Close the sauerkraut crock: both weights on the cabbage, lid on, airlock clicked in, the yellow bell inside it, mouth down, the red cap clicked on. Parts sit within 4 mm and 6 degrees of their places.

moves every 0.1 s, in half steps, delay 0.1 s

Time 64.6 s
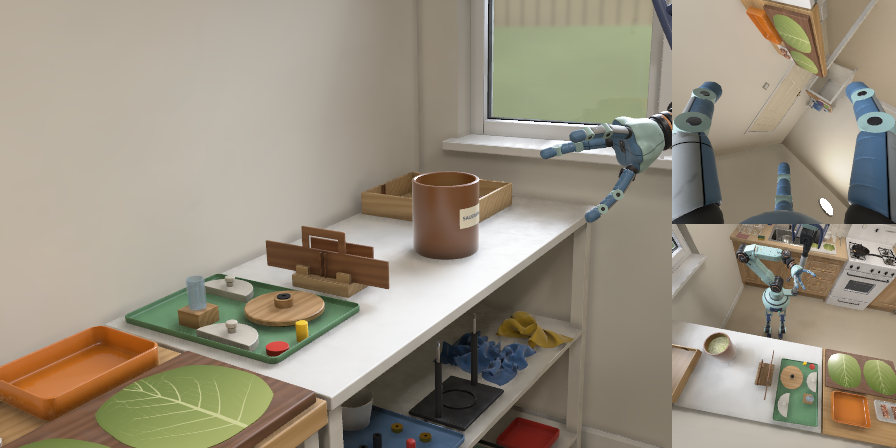C517 R591574561406529482522512403142t500418647i571541647m429541647e707570636

hold
R500496500
R500488500e507486494
R500476500e516470487
R501464498e520460482
R500456500e516458487
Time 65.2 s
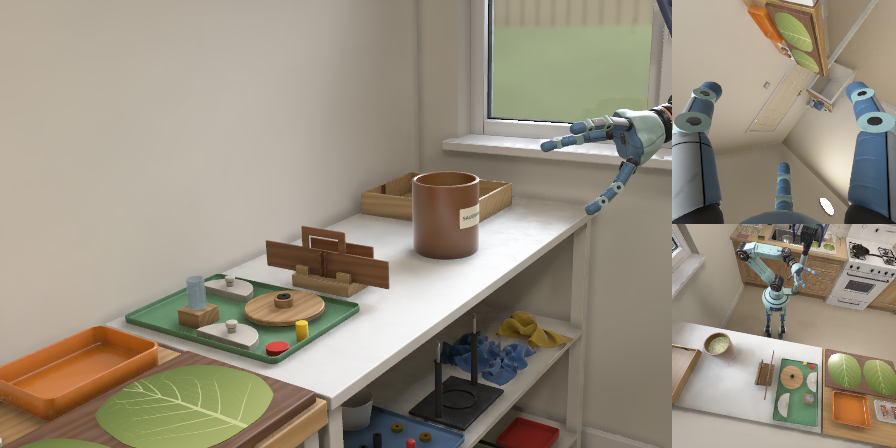C517 R591568560406529482522512403142t500418647i571541647m429541647e709564634

R500452500e511458489
R500456500e511458489
R500458500e511458489
R500460500e510460491
R500458500e507460492
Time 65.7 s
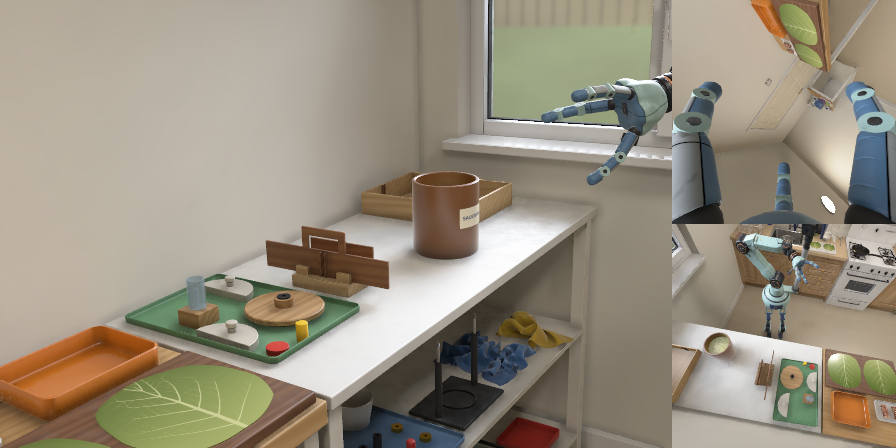C517 R591557561406529482522512403142t500418647i571541647m429541647e711555631

R499458502e507460494
R500462500e507460494
R500458500e504458495
R498460499e505458493
R498460499e507458494
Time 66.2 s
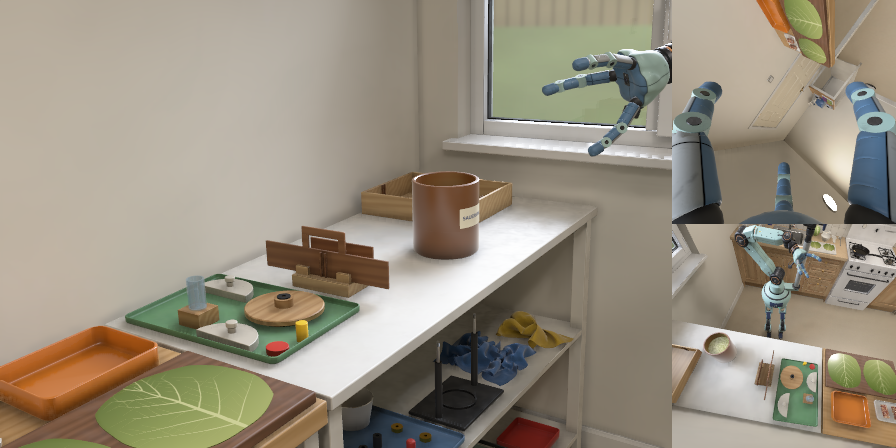C517 R591544561406529482522512403142t500418647i571541647m429541647e713541629

R500460500e506458496
R500460500e506458496
R499460502e507458494
R499464502502500501500e509460493
R500468500e510462491
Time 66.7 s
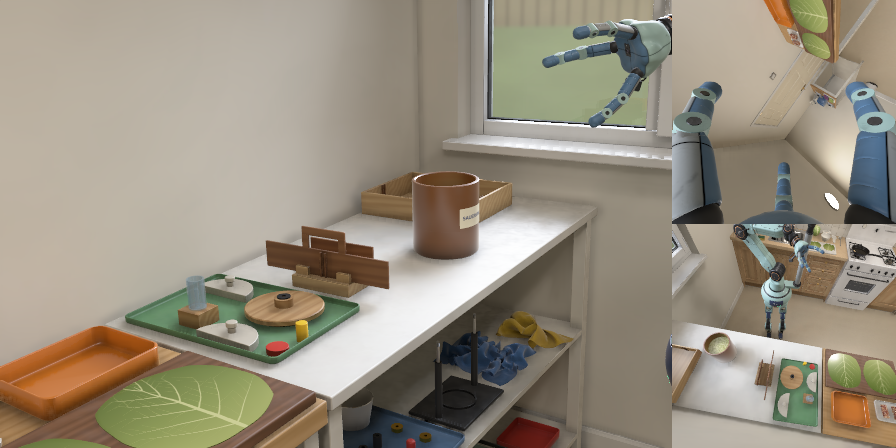C517 R591533561406528483521512403142t500418647i571541647m429541647e714530628

R500476500e511464489
R500488500498500499500e510478491
hold
hold
hold
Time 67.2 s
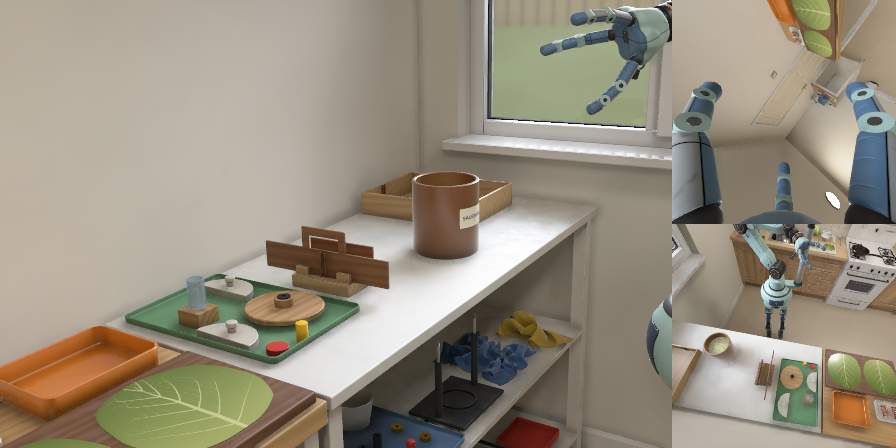C517 R590531561406529482522512403142t500418647i571541647m429541647e716525626

R503496499500500500500
hold
B502501500
B506504498
B513509495
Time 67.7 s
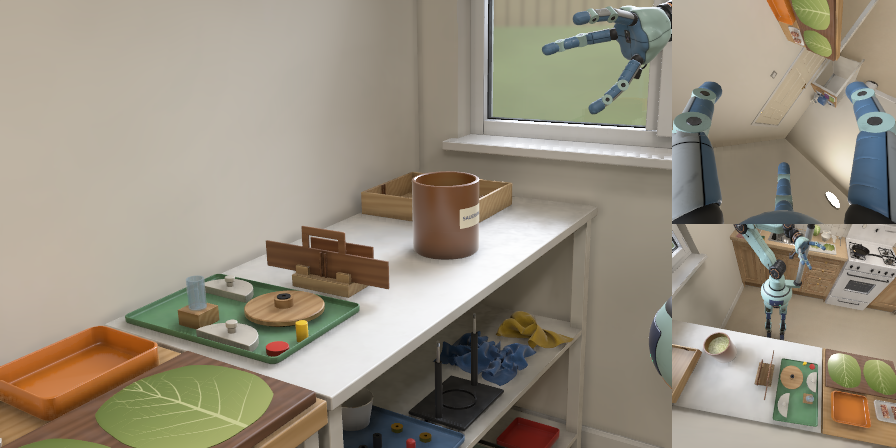C517 R590530561406529482522512403142t500418647i571541647m429541647e716525626

B521515492
B529521489
B536526486
B540529485
B545532483
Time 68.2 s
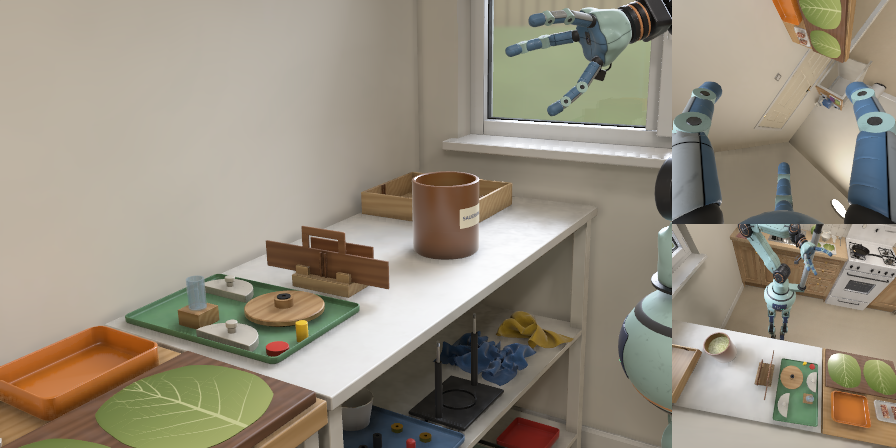C517 R569530561405528487517512402142t500418647i571541647m429541647e697525620

B547533482
B550534482
B549534482
R502500501 B549534482
B545532483
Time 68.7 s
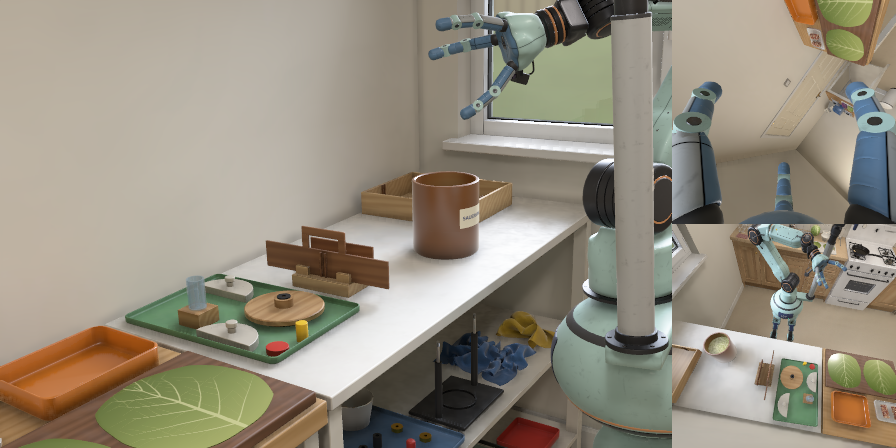C517 R535530563404529493510512401142t500418647i571541647m429541647e668525614

B541530484
B537526486
B531522488
B524517491
B518513493
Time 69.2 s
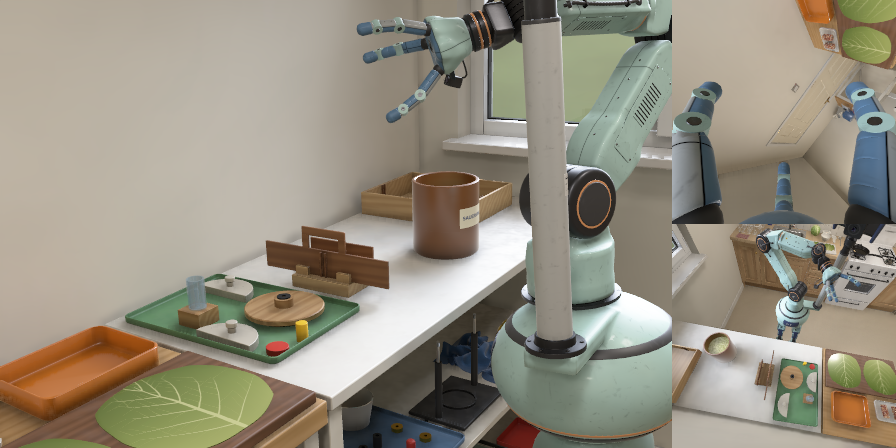C517 R511530566404529498505512401142t500418647i571541647m429541647e646525610

B510507496
hold
hold
hold
hold
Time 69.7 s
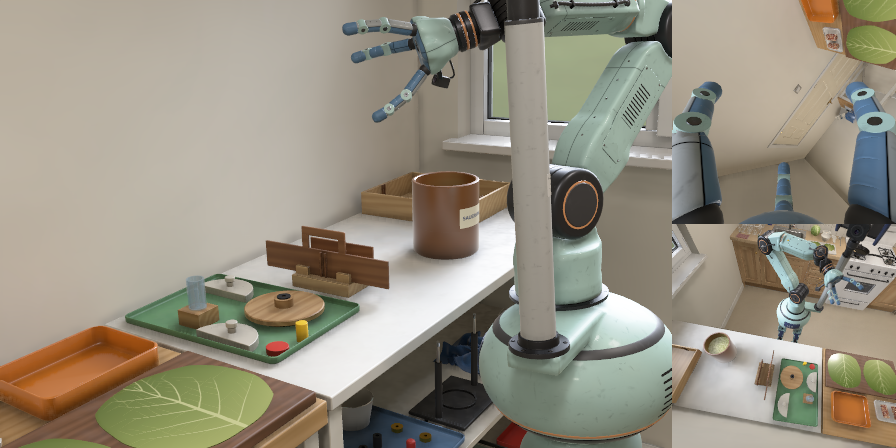C517 R509530567404528499505512401142t500418647i571541647m429541647e644525610

hold
hold
hold
R499504502498502499500t500504500i496498500m504498500
R494510504495504496500t500512500i490494500m510494500
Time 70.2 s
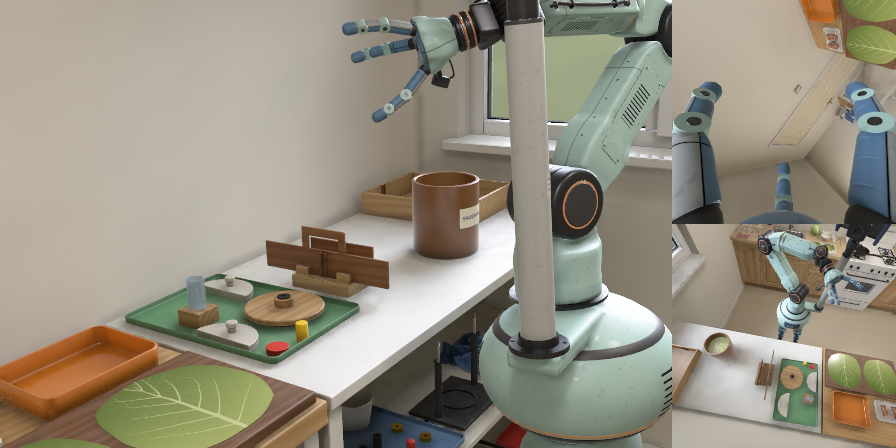C517 R509530567404529499505511401142t500418647i571541647m429541647e644525610

R486518507492506493500i490494500m510494500
R483526510488510491500t500510499i491495499m509495499
R478536513485514490500t500507500i491495500m509495500
R474544517482516486500t500505500i490495500m510495500
R468552522478518485500t500505500i490494500m510494500
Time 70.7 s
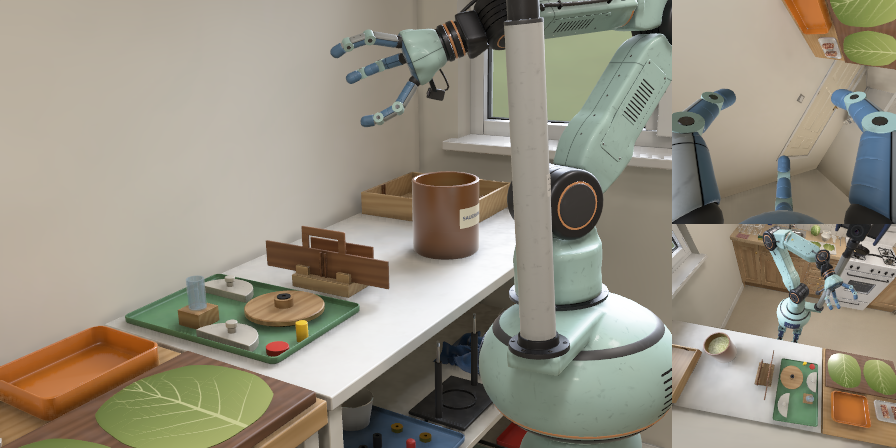C517 R503539571408538505494499400111t500435647i554531647m446531647e642519598

R466554521474520483500t500506500i490494500m510494500
R465556523472520483500t500507500i490494500m510494500
R467556523474520485500t500508500i490494500m510494500
R467556523473522487500t500509500i490494500m510494500
R465556523472522489500t500509500i490494500m510494500
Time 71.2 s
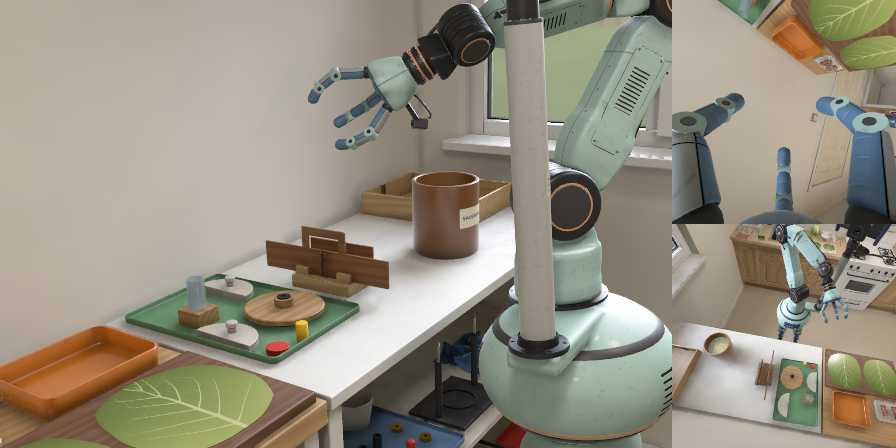C517 R494555577416553510473476407081t500445647i540523647m460523647e632508583

R464556525472522489500t500509500i489494500m511494500
R467556523472522489500t500510500i489494500m511494500
R465558523471522491500t500512500i490494500m510494500
R464558525471522493500t500512500i495497500m505497500
R464560526471524493500t500512500i496498500m504498500
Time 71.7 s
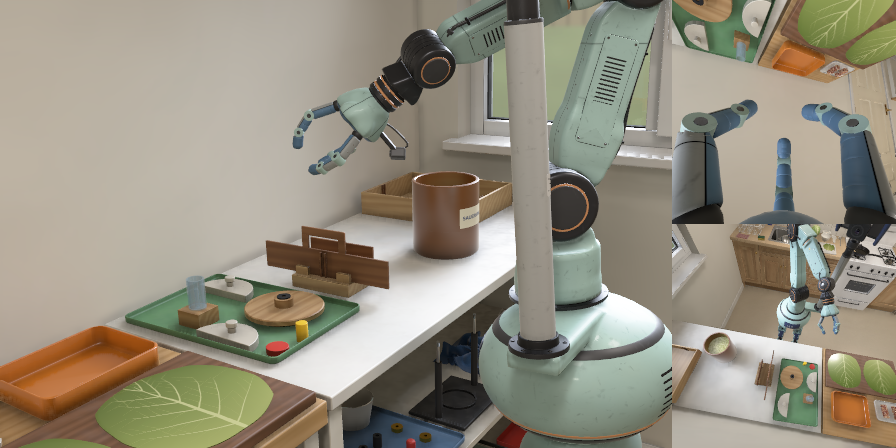C517 R484571583424564511452456424049t500462647i525515647m475515647e613500575

R464560526473524493500t500506500
R464562526474524494500t500508497i487493495m513493495
R461566528474526496500t500505500i499499500m501499500
R458568529474526496500t500508498i491495497m509495497
R458570531474526496500t500514495i486491492m514491492
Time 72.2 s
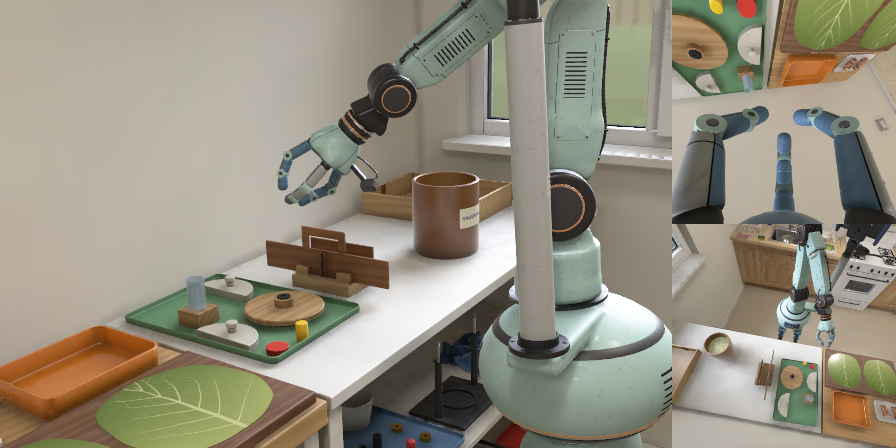C517 R475588590429570511436443448032t500472646i519511645m481511645e594497575

R458570531475524497500t500500501i504502501m496502501
R458570531478524500500i509505503m491505503
R457576532481526499500
R454582535482526497500
R449584536483524493500
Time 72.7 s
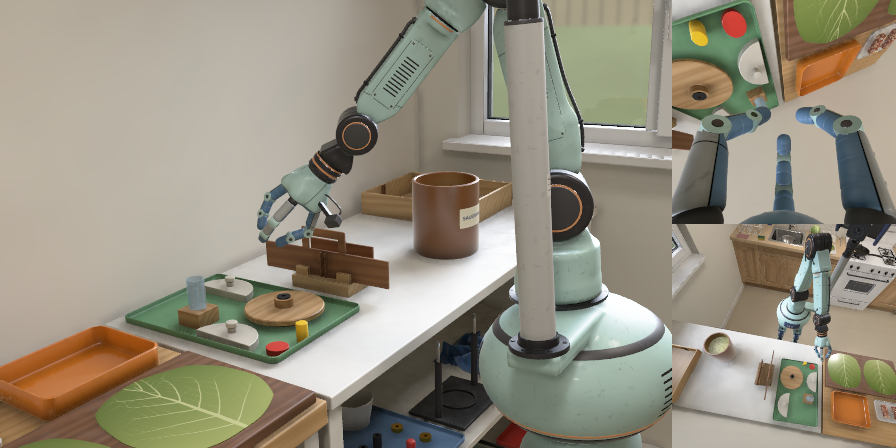C517 R463608598434574511425437478035t500474647i522512646m478512646e567499579

R448584538485522490500
R449582536487520484500
R451578532487516480500
R456568530489514478500
R464560526489510478500
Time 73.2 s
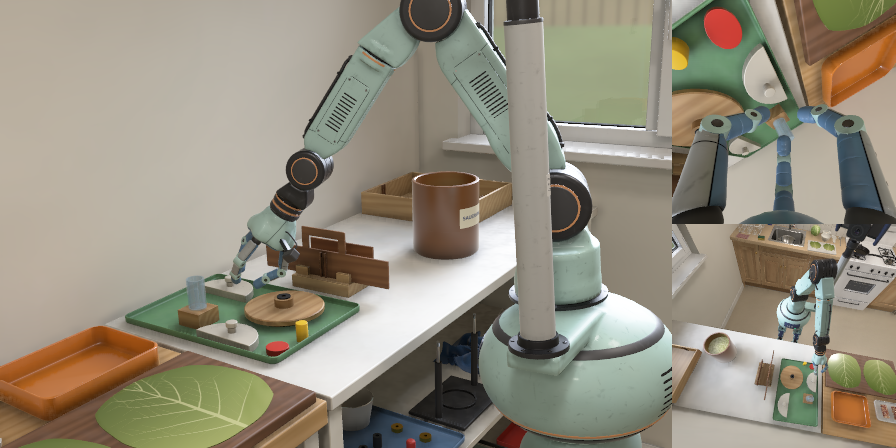C517 R448632608450586511414449503037t500473647i523513646m477513646e535513588

R470550522491508479500
R476538516494506483500
R485526511496504488500
R489516506497504492500
R494506504
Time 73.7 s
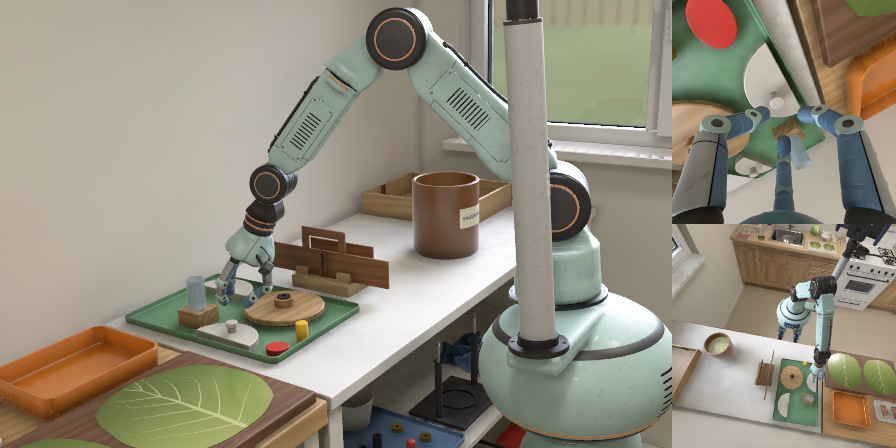C517 R442642612463593508408463511037t500473647i523513646m477513646e525523591

hold
hold
R500504500499500497500
R497508501499500491500
R495514502496500483500
R490518503494500476500
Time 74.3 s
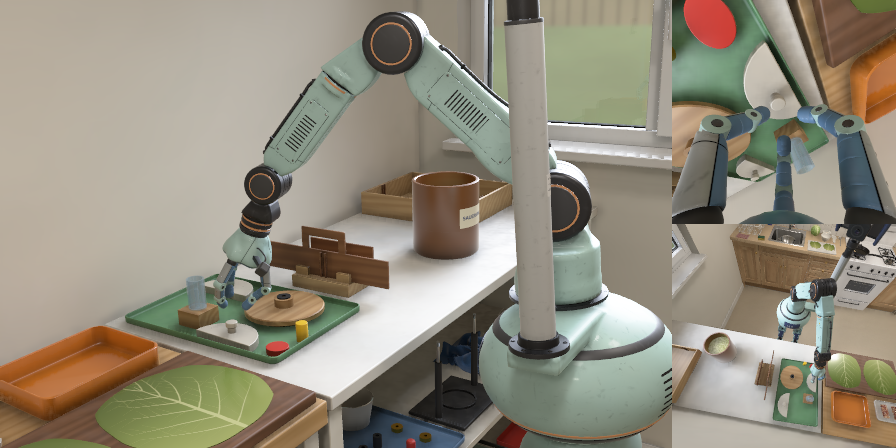C517 R442644612468594507406467511037t500473647i523513646m477513646e522525592

R488524502495502470500
R488528502494502467500
R490530503492500471500
R494530504494500476500t500505500i496498501m504498501
R497530503497500486500
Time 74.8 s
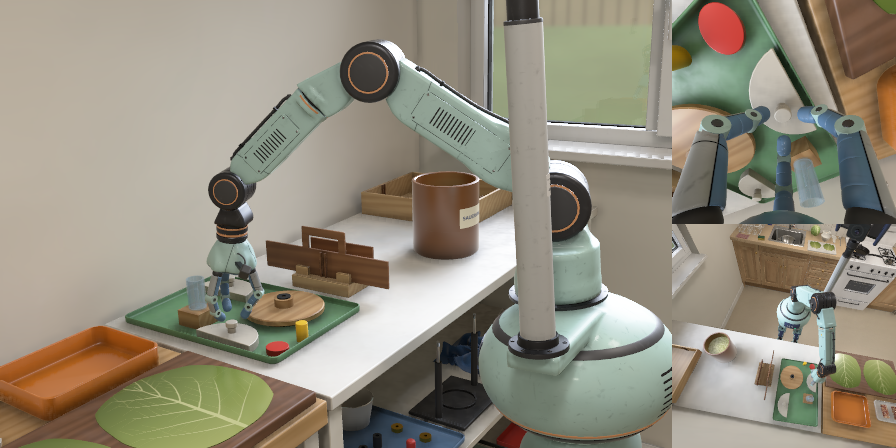C517 R440650612492600502401492513037t500473647i523513646m477513646e513537594

R498528499499500493500t500505500i496498500m504498500
R498520499t500505500i495497500m505497500
R500514500t500505500i495497500m505497500
Rt500505500i495497500m505497500
Rt500501500i495497500m505497500
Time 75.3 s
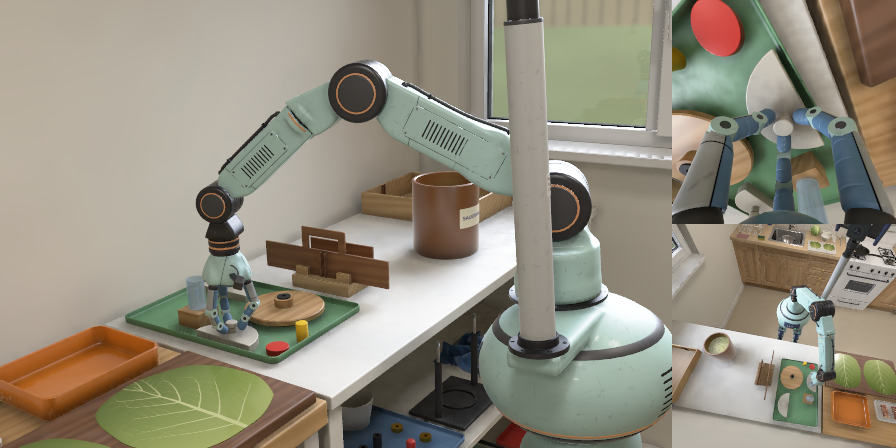C517 R440657613500600500401500513022t500481647i516510647m483510647e509544595

Rt500503499i495497498m505497498
Rt500509495i488493493m512493493
Rt500515492i482490488m518490488
R500500500t500516492i481489488m520489488
hold
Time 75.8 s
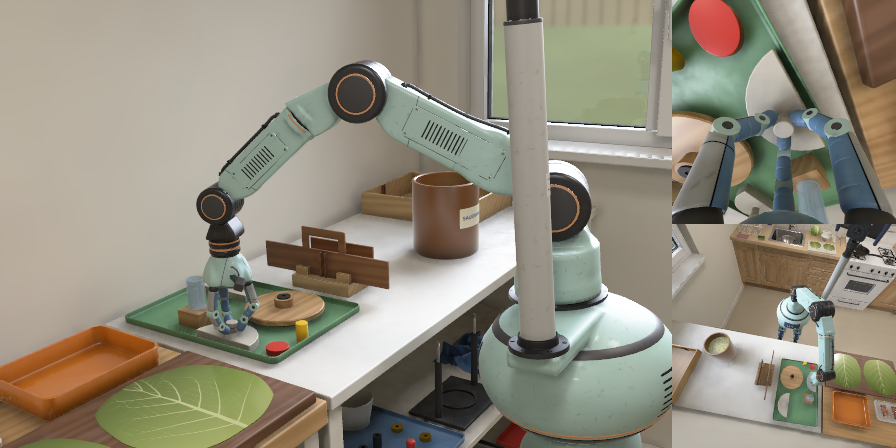C517 R440657613500600500401500513017t500483646i514508646m486508646e509544595

R500492500m518489489
R502486501
R507476505500504500500
R511466511500506500500
R520452519500510500500
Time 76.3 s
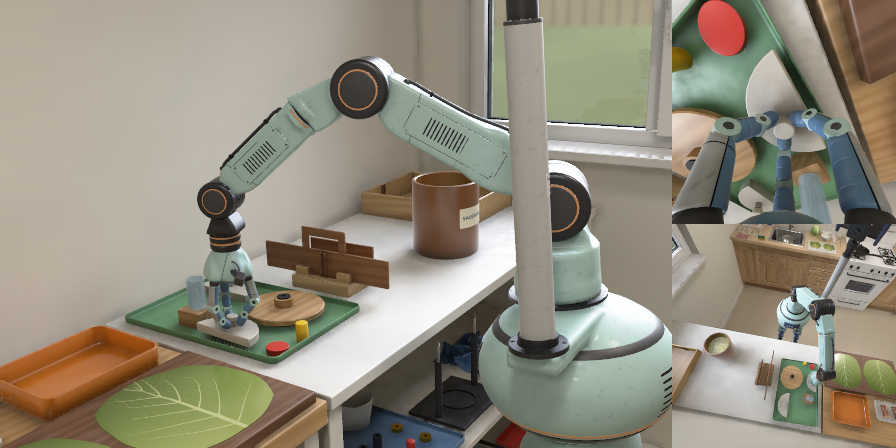C517 R441653614499600500401499516015t500484646i513507646m486508646e511541595

R529440529500516500500
R541432538501520498500
R549426545501522498500
R555422552500524500500
R558424553500524500500
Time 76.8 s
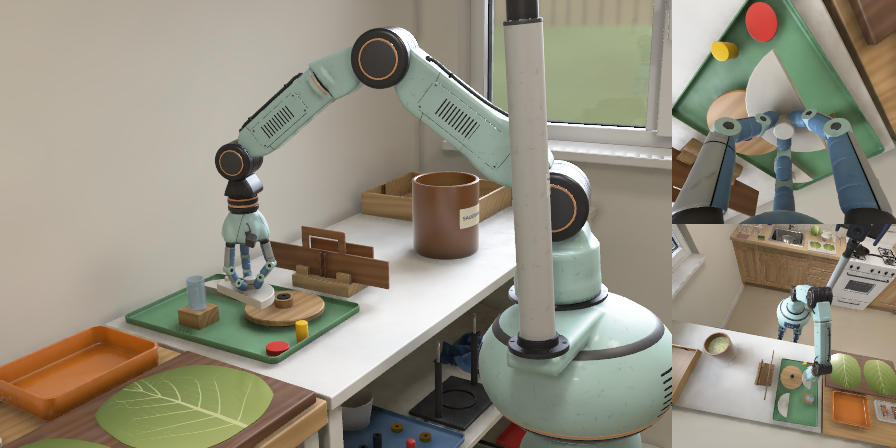C517 R453634625499600500406499534015t500484646i513507646m486508646e523527598

R560424556501524498500
R560424556501524498500
R561428557500524500500
R564436560500524500500
R565450563499524497500
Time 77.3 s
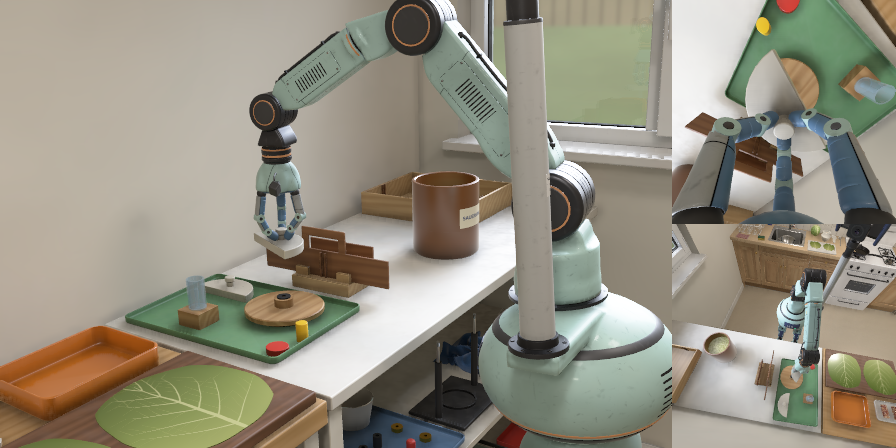C517 R469615640499600501416498554015t500484646i513507646m486508646e538515601

R570458567499524497500
R573470570501524498500
R575480571501522498500
R578488574501522498500
R580492575500524500500
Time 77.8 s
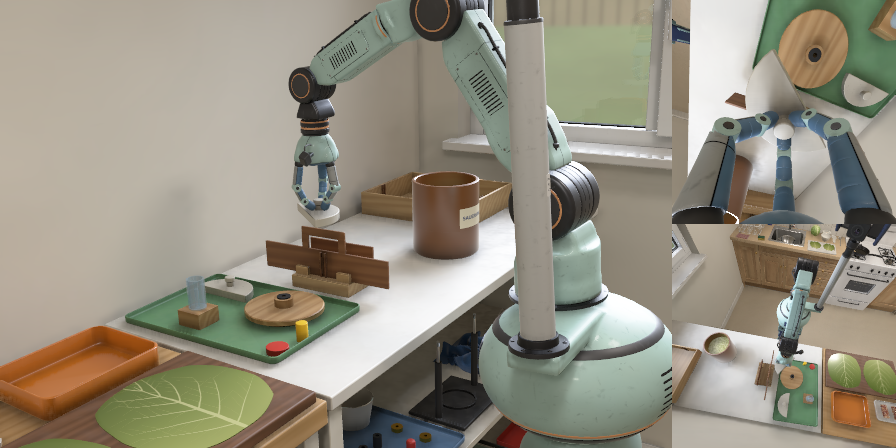C517 R488608658500600500429500570015t500484646i513507646m486508646e547512605

R580492575500524500500
R579492577503524499500
R579494577503524499500i483491490m517488489
R582494576501524498500
R580494575501524498500
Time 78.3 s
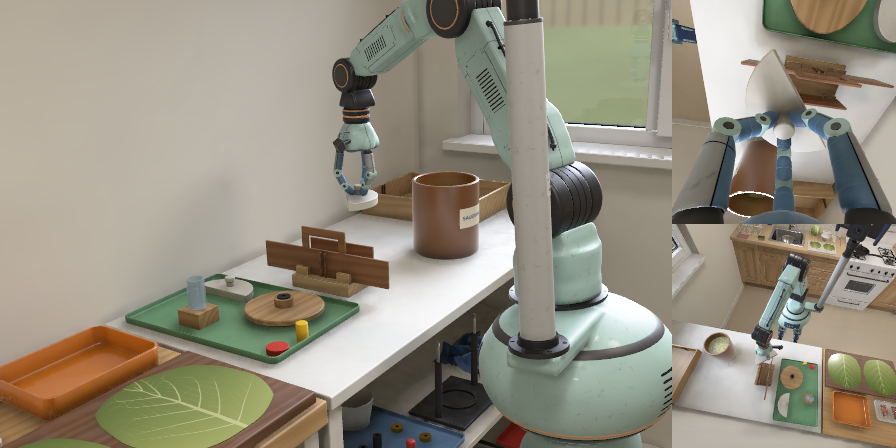C517 R510607679499600500447499585015t500484646i513507646m486508646e555511612

R581492577500524500500
R580492575500524500500
R580494575501524498500
R582494576503524499500
R580494575503524499500
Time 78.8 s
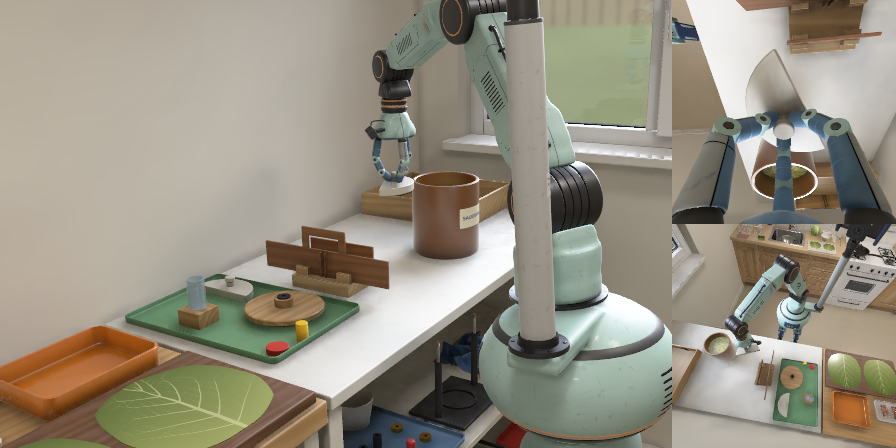C517 R532605700500600500467500594015t500484646i513507646m486508646e562515622

R581492577501524498500
R580494575500522500500
R580494575502524501500
R577494572503524499500
R572496567501524498500
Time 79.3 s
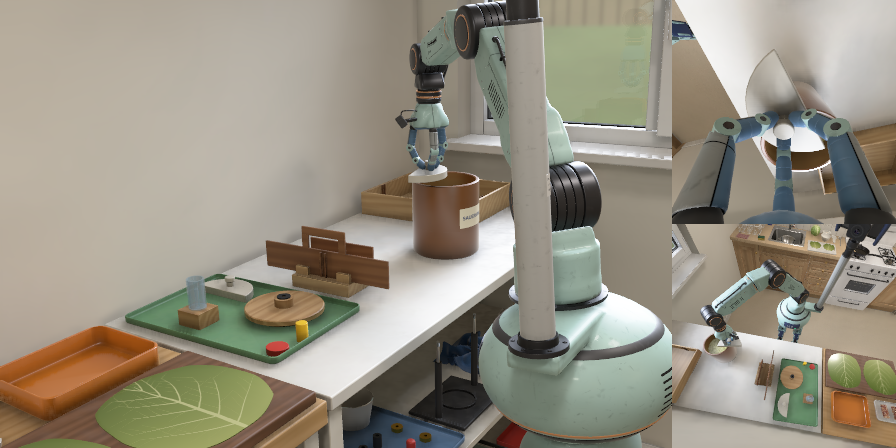C517 R554604721499600500490500599015t500484646i513507646m486508646e570523635

R562498559501524498500
R551500550503522499500
R539500537502518501500
R525500523500512500500
R516500515501508498500
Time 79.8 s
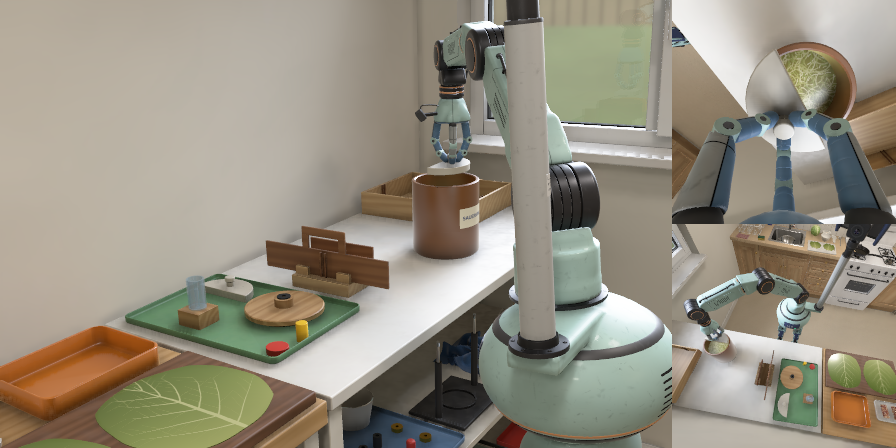C517 R569604734500600500509500600015t500484646i513507646m486508646e576535647

R506498507
R502498501
hold
hold
R500500500
R501504498499498502500
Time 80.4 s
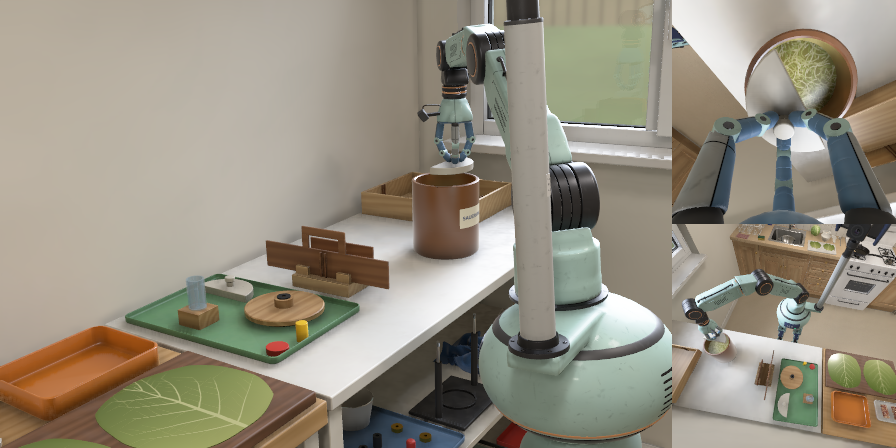C517 R570604736501600501512499599015t500484646i513507646m486508646e577537649

R503514499
R504522500498498499500
R503530497498498499500
R501538498
R501542498
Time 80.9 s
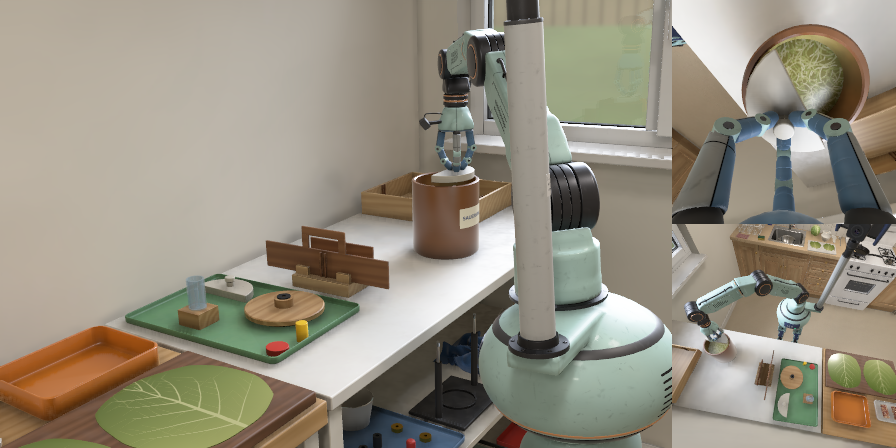C517 R571612735500600499510500600015t500484646i513507646m486508646e577538650

R501544498
R501542498
R500536500
R498530499
R498522499
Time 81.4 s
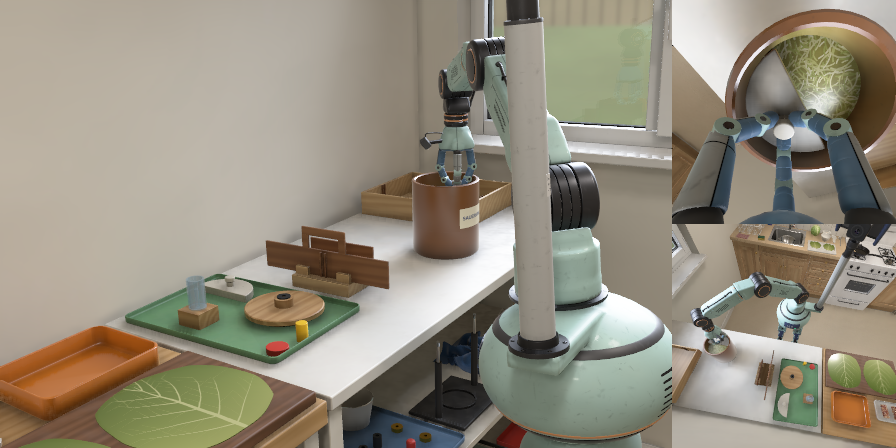C517 R571623735500600499510501600015t500484646i513507646m486508646e577541651

R500512500
hold
R501502498
hold
hold
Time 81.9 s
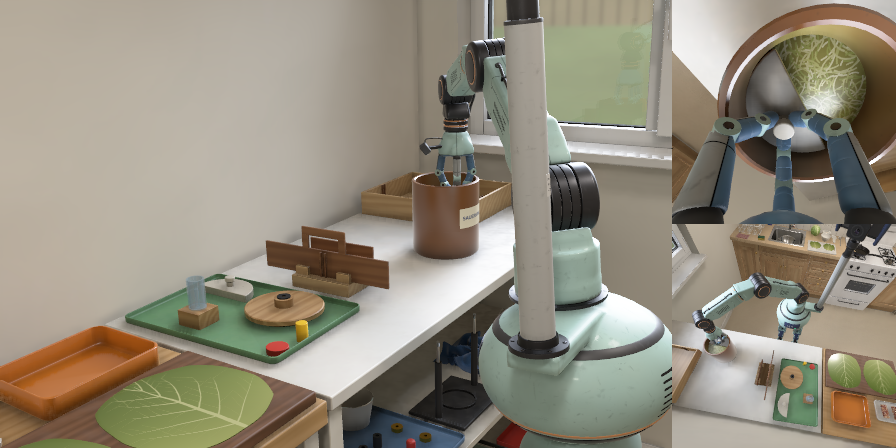C517 R571625735500600500510500600015t500484646i513507646m486508646e577541652

Rt500507497i492495496m509494495
R500498500t500499500i499500500m501500500
Rt500498500i502501500m498501500
Rt500496500i503502500m497502500
Ri503502500m497502500
hold
Ri502501500m498501500
Rt500499500i502501500
Rt500498500i502501500m499501500
Rm499501500
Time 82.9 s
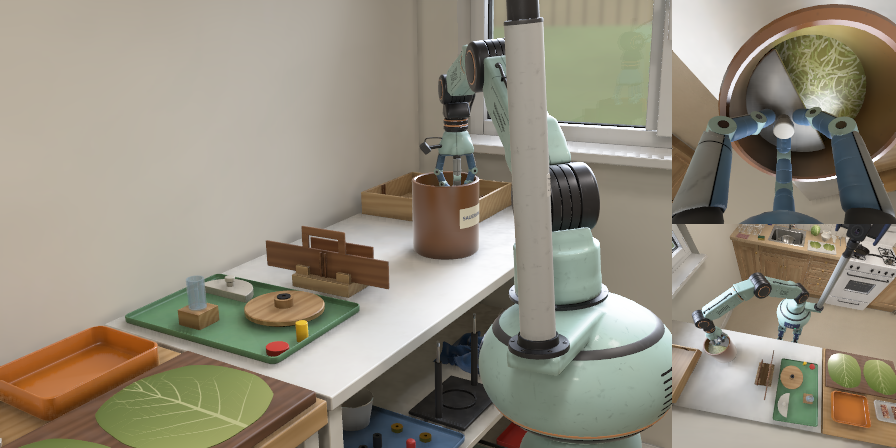C517 R571625735500600500510500600027t500479646i519511646m481511646e577541652

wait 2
R500496500
R500488500
R500480500500498500500
R496472499t500495500i504503500m496502500
R486466497502500501500
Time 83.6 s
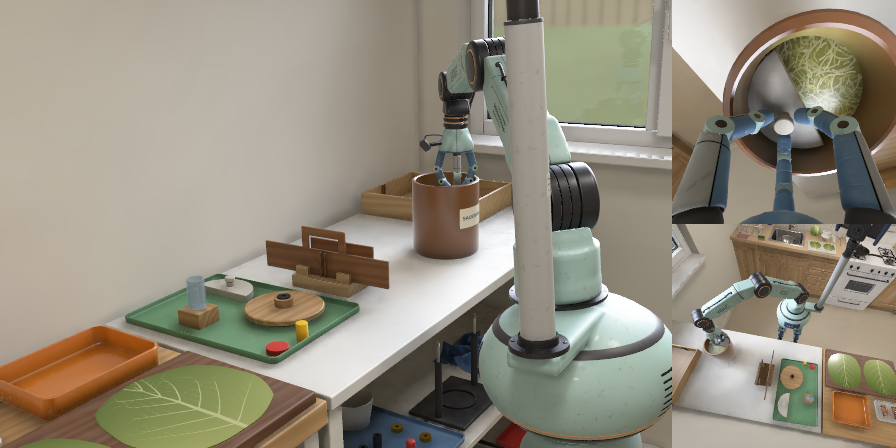C517 R571621735500600500509500600028t500478646i519511646m481511646e577540651

R474462494506502500500
R460462493510504502500
R444464489516506504500
R429470483522510504500
R416476479526512506500
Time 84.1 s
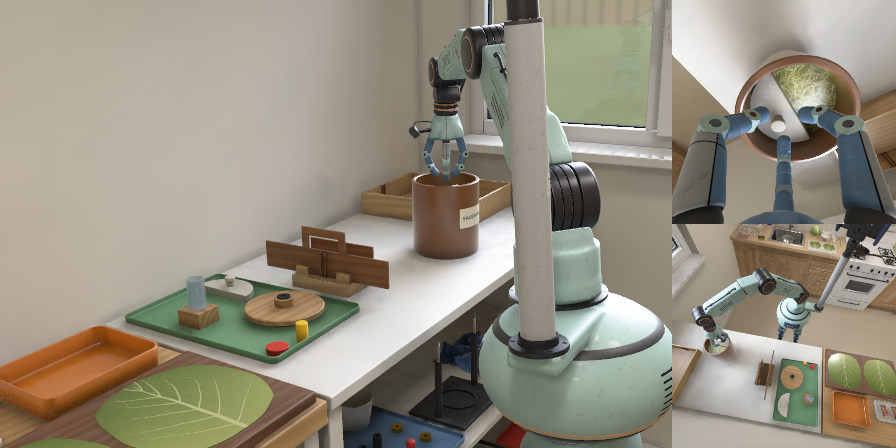C517 R560612733498600510513491599038t500473646i523514646m477513646e572529642

R406480477527512507500
R399484477528512511500
R397484476528512516500
R397484476527512519500
R397486476525510525500
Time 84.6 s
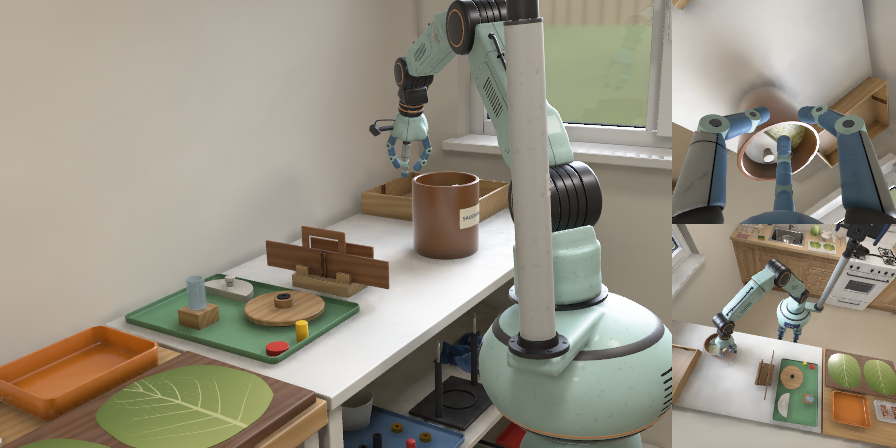C517 R533607728491593535527468591038t500473646i523514646m477513646e564518627

R397488476524508527500
R400492475523508529500
R402496470520506532500
R406502465515506532500
R408506461512506530500
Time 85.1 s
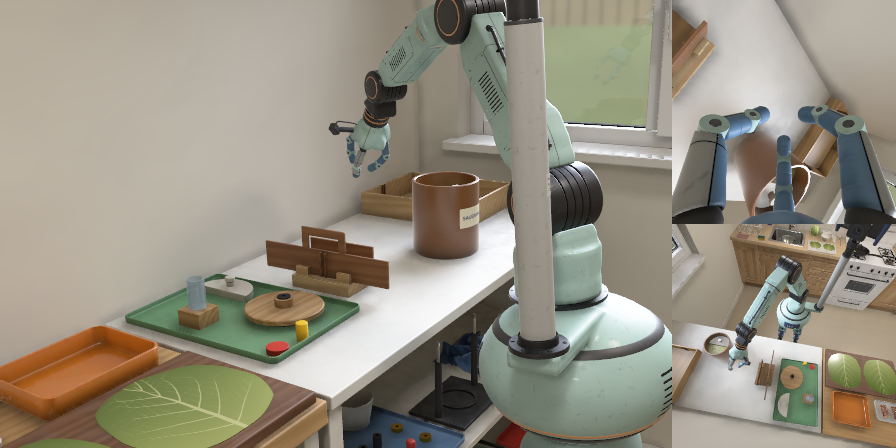C517 R508604722474581553542460581038t500473646i523514646m477513646e559514620

R406514454507504531500
R410518449503504529500
R414522446497504525500
R411524443493504523500
R409526442489504522500
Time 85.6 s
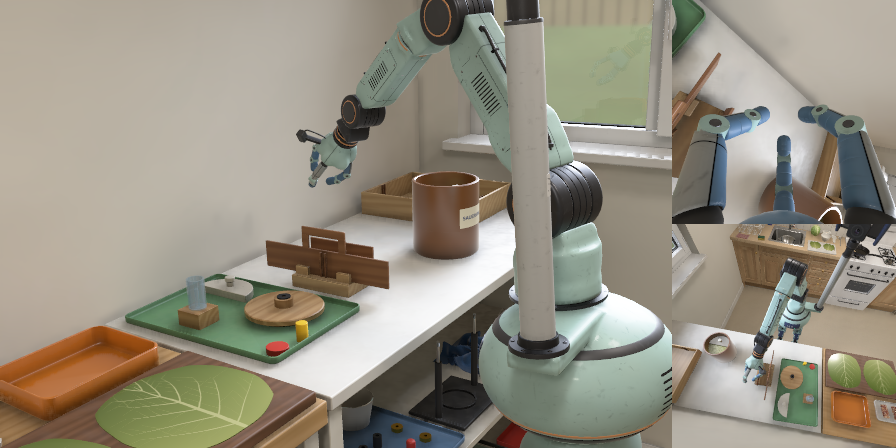C517 R481608708456568558556471577038t500473646i523514646m477513646e550515615

R408526440486502518500
R410524440484502517500
R411522443484502519500
R412524441483502517500
R413526442481502514500
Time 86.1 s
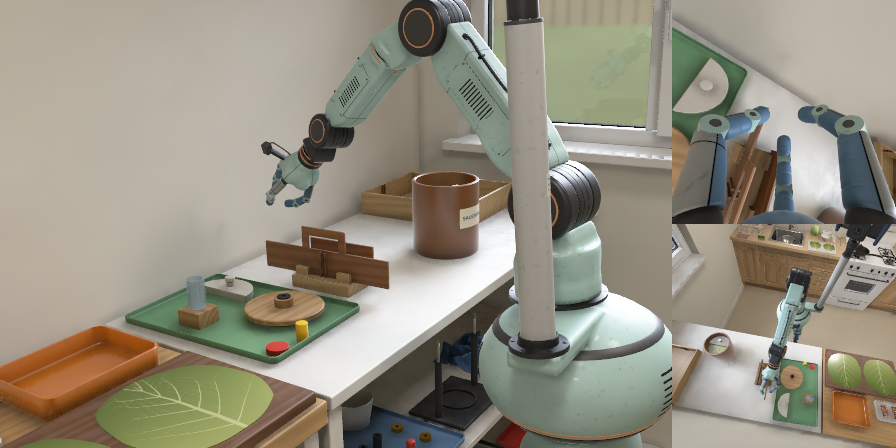C517 R457615693446567551563492577038t500473646i523514646m477513646e540521614

R416528445478504511500
R423530450475508507500
R433534458471512502500
R446538468472514495500
R462542476471516491500
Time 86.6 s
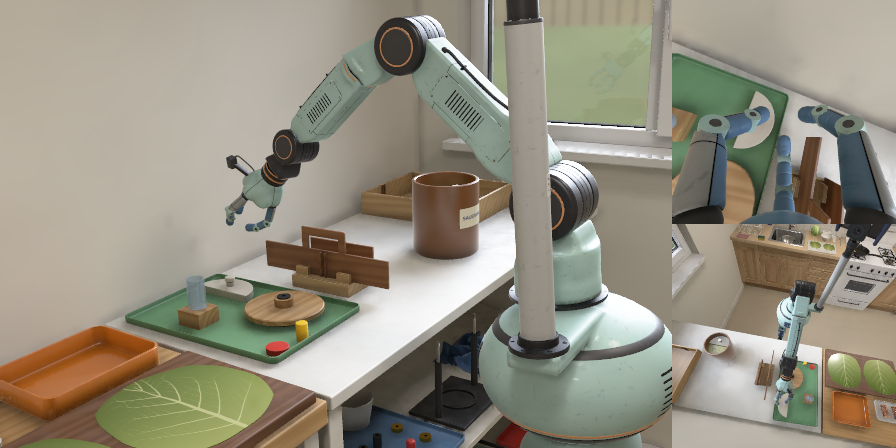C517 R438623680445573540567511573038t500473646i523514646m477513646e531528613

R476546484470518488500
R484546491470520488500
R493544497475520488500
R497540501477520487500
R497534501481520488500
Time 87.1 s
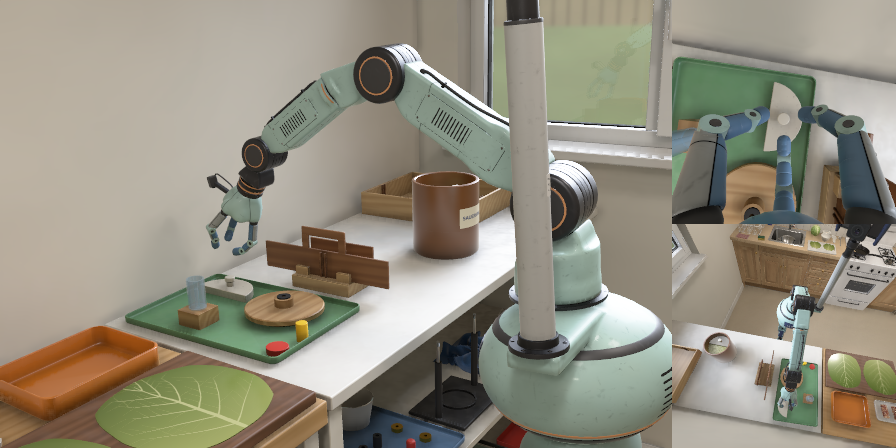C517 R432637676461588526582520554038t500473646i523514646m477513646e520543617

R499526502486516492500
R500518500490510494500
R500508500
hold
hold
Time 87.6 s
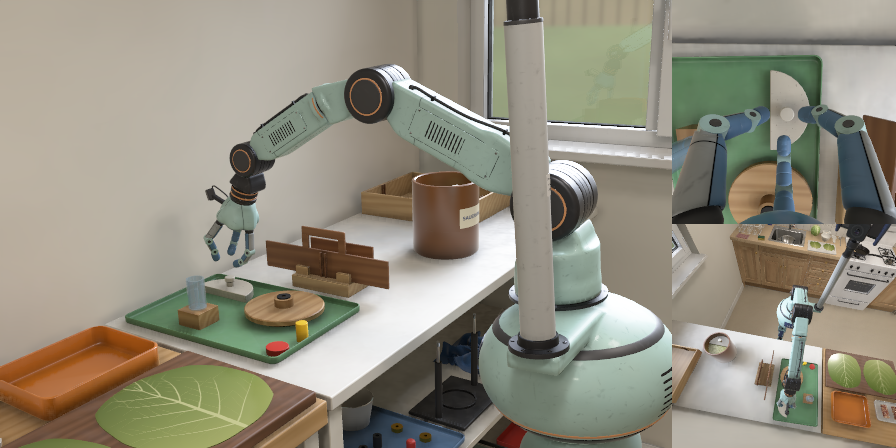C517 R432642676469593520588520543038t500473646i523514646m477513646e517548619

R499506502500500496500
R499512504499502491500
R496522505498502484500
R494532504498502478500
R496540505499504476500
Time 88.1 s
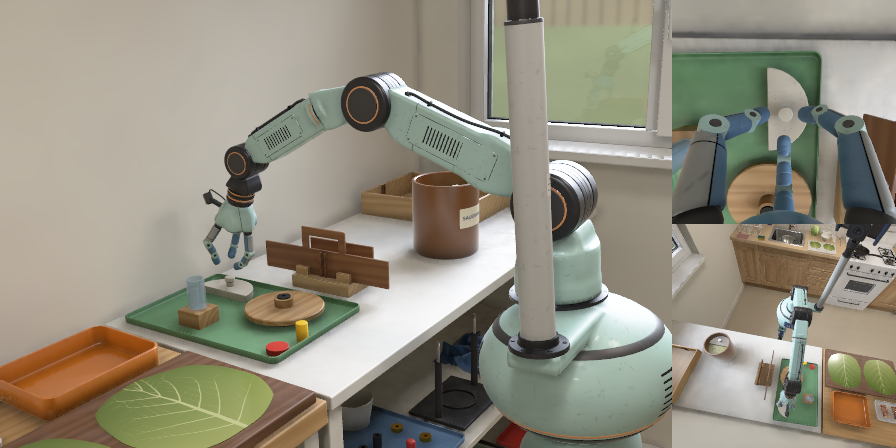C517 R432646677478596519590512542038t500473646i523514646m477513646e513558620

R497542503500504478500t500504500i496497500m504498500
R497536503499502487500
R499530502
R502522501501500498500t500504500i496498500m504498500
R500512500i496498500m504498500
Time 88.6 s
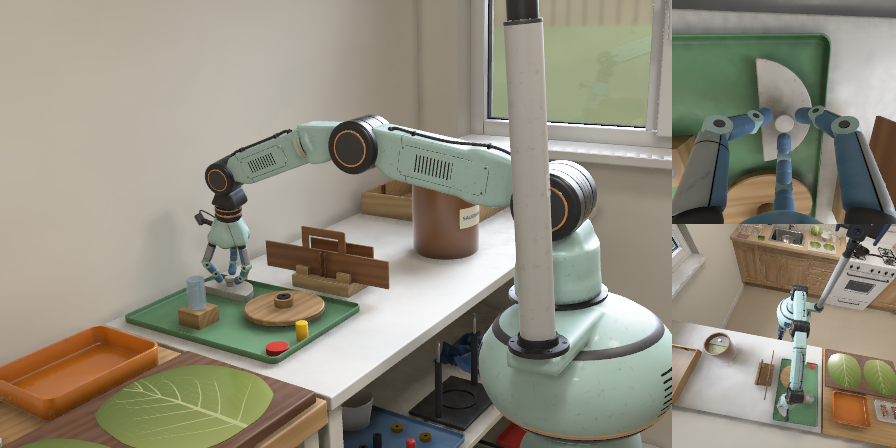C517 R432655677491598519592501540030t500477646i520511646m480511646e509572621

Rt500504500i496498500m504498500
R500502500t500504500i496498500m504498500
Ri500499500m504498500
Rt500499500i501500500m504498500
Rt500502499i496498498m503498498
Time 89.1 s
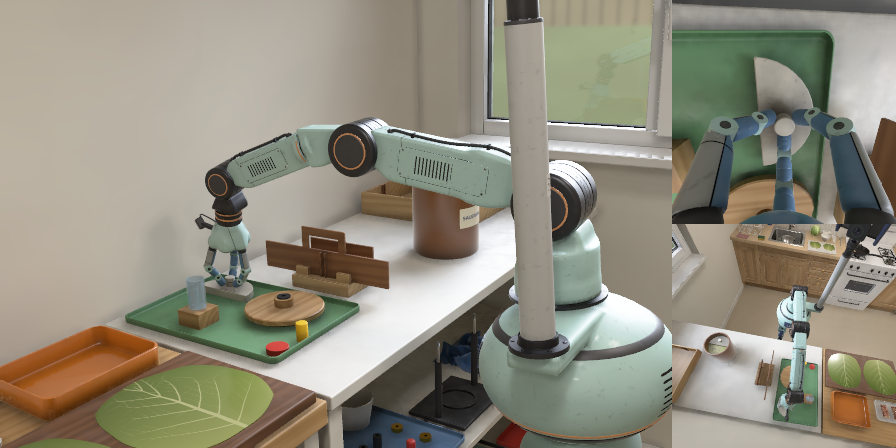C517 R432656677491598519592500540021t500480646i517510647m486509647e509573621

Rt500508497i488493495m508495495
Rt500512495i484491492m512493493
R500494500
R500488500t500510496i487492493
R504474501500496500500t500510495i486491492m513493493
R512460503500492500500t500512495i485490491m515492492
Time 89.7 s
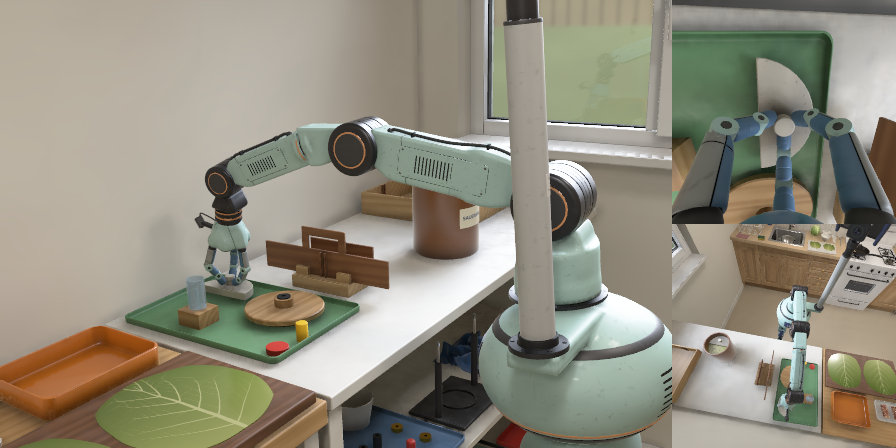C517 R432654677491598519591500541018t500482646i515509646m487508646e509571621

R519440506500486500500t500513494i483489490m516491491
R527428507500478500500t500514493i482488489m517491490
R535416510500472500500m516491490
R541408510498468499500
R548402515498466499500
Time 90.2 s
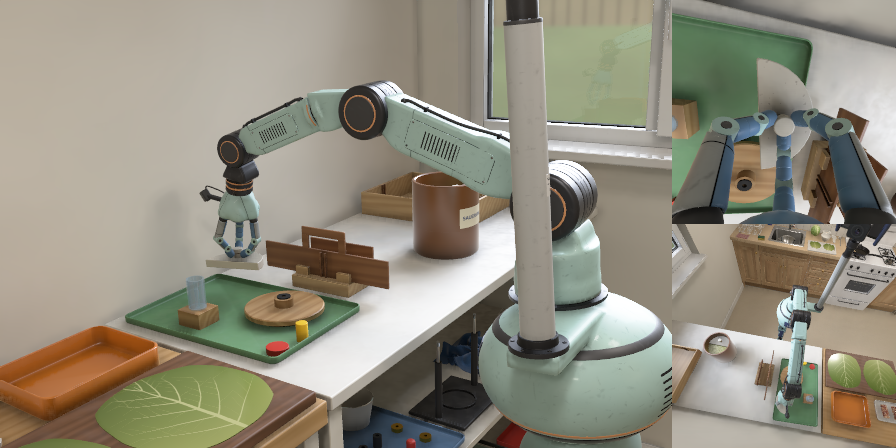C517 R440635680487598517580500560017t500482646i514509646m487507645e517551621

R551402514498466499500
R554404515500466500500
R558406517500464500500
R565422520499466497500
R574432521499466497500
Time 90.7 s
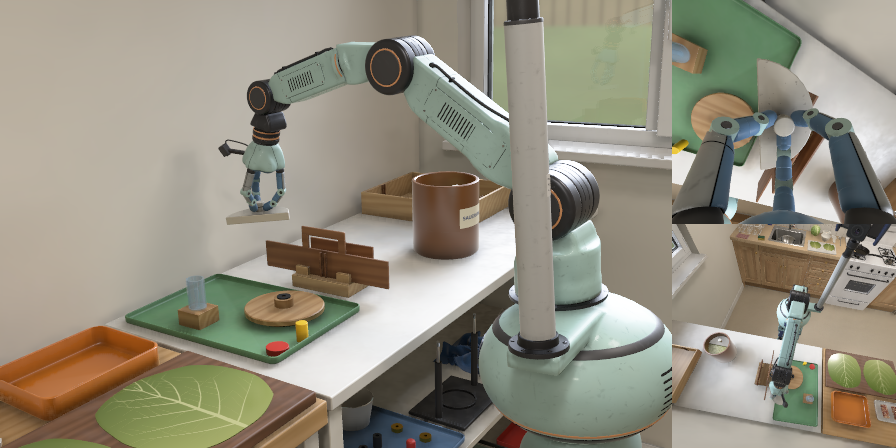C517 R453612683483598512559500581017t500482646i514509646m487507645e528536621

R582450522498466499500i483487489m516492491
R591462525500466500500
R600474529500466500500
R604484531498466499500
R608488530498466499500
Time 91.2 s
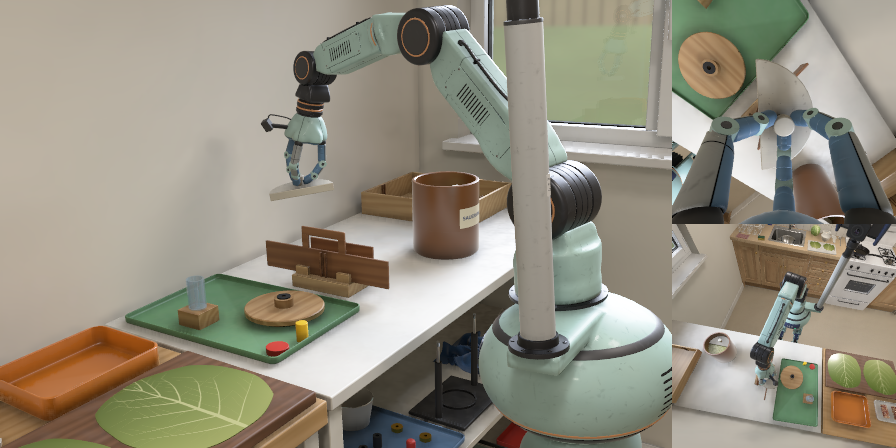C517 R478602690480598506530500595017t500482646i515508646m488507645e543523621

R608488530500466500500
R608488530501464498500
R608490530499464497500
R604492531498466499500
R598496528500466500500
